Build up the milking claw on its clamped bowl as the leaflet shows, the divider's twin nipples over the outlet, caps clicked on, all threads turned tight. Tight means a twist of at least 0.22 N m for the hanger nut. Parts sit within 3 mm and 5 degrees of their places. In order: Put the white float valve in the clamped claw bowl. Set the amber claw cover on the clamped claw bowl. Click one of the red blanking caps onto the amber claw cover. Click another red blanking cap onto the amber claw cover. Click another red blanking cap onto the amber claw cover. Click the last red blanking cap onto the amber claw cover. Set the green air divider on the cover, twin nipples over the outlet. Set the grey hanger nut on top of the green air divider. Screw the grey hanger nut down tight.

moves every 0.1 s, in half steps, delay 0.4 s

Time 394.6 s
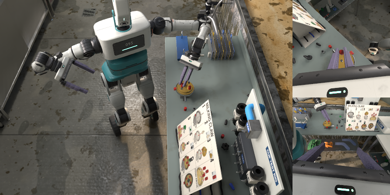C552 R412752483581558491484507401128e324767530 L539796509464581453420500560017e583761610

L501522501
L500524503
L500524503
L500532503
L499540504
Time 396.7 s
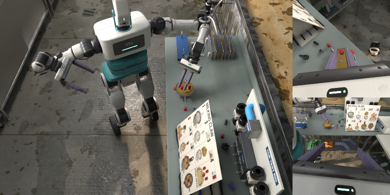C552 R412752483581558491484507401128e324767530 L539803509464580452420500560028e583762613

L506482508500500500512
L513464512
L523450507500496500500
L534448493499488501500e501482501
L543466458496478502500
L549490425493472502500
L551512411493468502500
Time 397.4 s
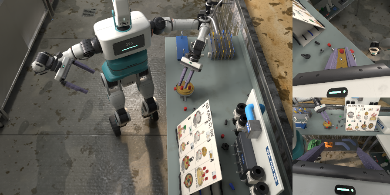C552 R412752483581558491484507401128e324767530 L541799510464580452420500560028e583761614

L554522408493466502500
L554526408492466500500
L555528410492466500500
L555528410492464500500
L555526410492464500500
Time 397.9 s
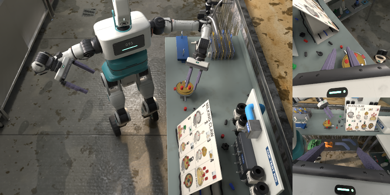C552 R412752483581558491484507402128e324767530 L553793497474578443409500542040e583761606

L557524411492466500500
L557522414490466499500
L560524416490464499500
L561528421493464499500
L562534426491466498500
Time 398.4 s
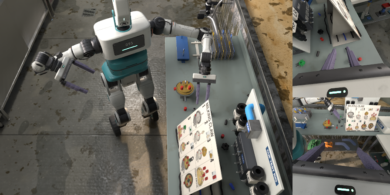C552 R412752483581558491484507401128e324767530 L567800472493573432401501511040e582767590

L559538435491468498500
L549534452494476497500
L534524469496484499500
L516514485497490497500
L504506496499496499500
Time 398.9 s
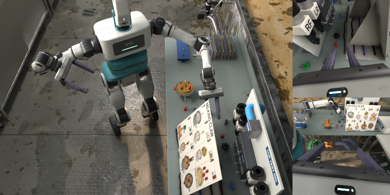C552 R411752483581558491484507401128e324767530 L584807449515568429402500479040e575772572

hold
hold
L505516488
L509532476
L508536470
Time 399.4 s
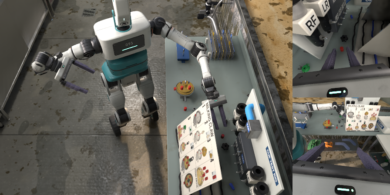C552 R412752483581558491484507401128e324767530 L591813442526566429406500466040e570775564

L510532471499500499500
L510526474
L508522480
L505512488
hold
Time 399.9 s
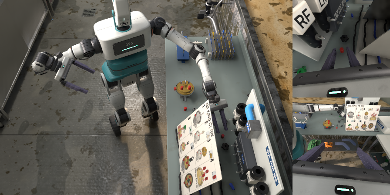C552 R412752483581558491484507401128e324767530 L593818437525566429406500466040e567776560

L500500500
L500500500500500500468
hold
hold
hold
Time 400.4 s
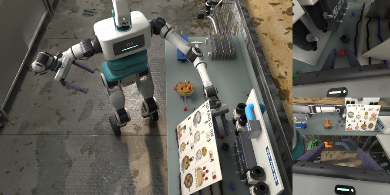C552 R412752483581558491484507401128e324767530 L595823433526565429406500466040e563777555

hold
hold
hold
hold
L500482500
L499462501500502500500
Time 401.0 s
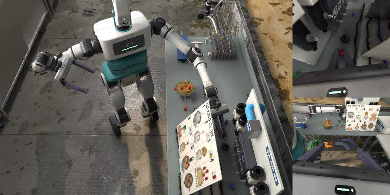C552 R412752483581558491484507401128e324767530 L595823433526565429406500466018e563777555

L490450520500506500500
L478450542500512500500
L468460568500520500500e555490579
L457468586501526501500
L452474594501528501500
L451472596501528501500
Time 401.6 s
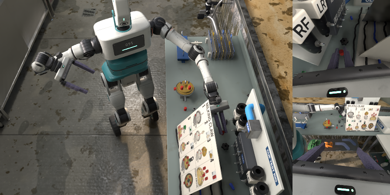C552 R411752483581558491484507401128e324767530 L593814436524565428405501469017e566775557

L451472596501530501500
L451470596501530501500
L452472597501528501500
L452472597501528501500
L450472597501530501500
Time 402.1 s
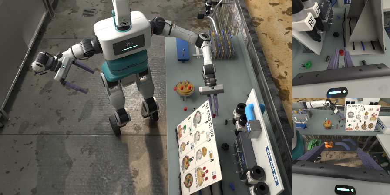C552 R412752483581558491484507401128e324767530 L581805460507565424400501492017e579772583

L450470597501530501500
L452470597500530503500
L452474597500528503500
L454476593501528501500
L456482587500526500500
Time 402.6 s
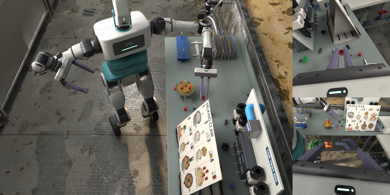C552 R412752483581558491484507401128e324767530 L568797486487565425402501518017e583764609

L460492580500524500500
L465504571501522501500
L478518548501516501500
L490528523501508501500
L498522509
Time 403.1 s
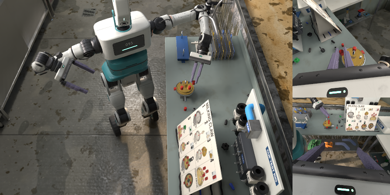C552 R412752483581558491484507401128e324767530 L556791512469565431409501542017e578751632

hold
hold
hold
hold
L499506499497500500500
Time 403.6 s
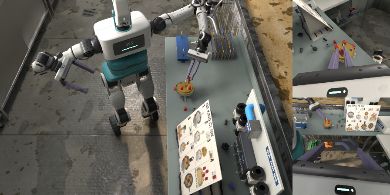C552 R412752483581558491484507401128e324767530 L552795521462565435414500550017e574745640

L499512499496500502500
L499516501
L500516500
L500520500
L500524500
L499526501
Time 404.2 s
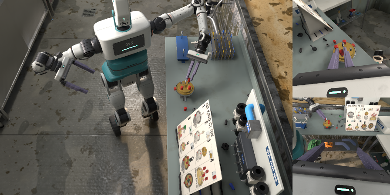C552 R412752483581558491484507401128e324767530 L552797521462564433413500550017e574745640

L500526503
L499532504
L497540506
L497540506
hold
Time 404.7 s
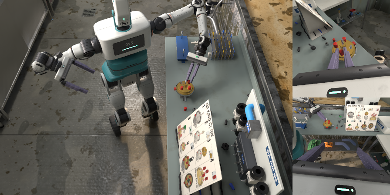C552 R411752483581558491484507401128e324767530 L551801520462563432413501550017e574745640

hold
L500518503
L501508501507502498511
L501504501
L501500501
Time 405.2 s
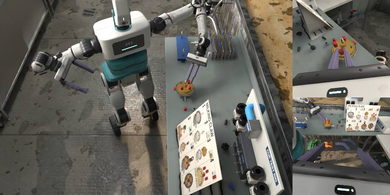C552 R411752483581557491484507401128e324767530 L551803520462562431413501549017e574745640

hold
hold
hold
hold
hold
